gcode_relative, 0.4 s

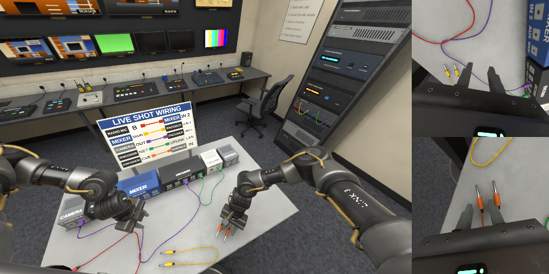R 331 -83 30, -34 16 -93, 43 90 0, 35. L 307 296 130, 8 -15 -98, 99 -9 10, 35. Base. Camera 133 8 800, 74 7 -67, 9 -100 0

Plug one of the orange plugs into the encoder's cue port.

T1 G91 G1 X-0.3 Y0.1 Z-10.6
